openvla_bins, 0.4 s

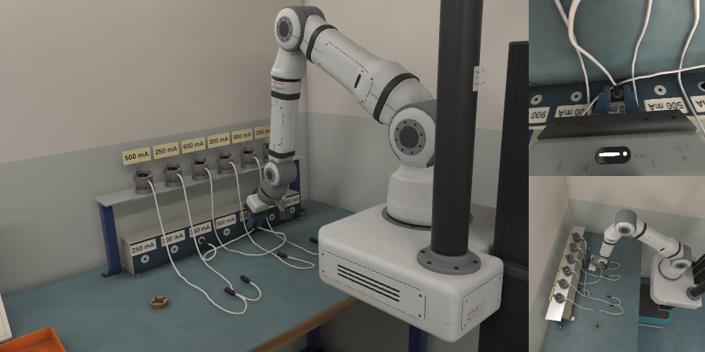R -29 140 1392, -32 68 66, -78 20 -59, 23. Camera 545, -6 -96 -26

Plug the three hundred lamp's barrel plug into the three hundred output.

131 121 120 128 128 128 61
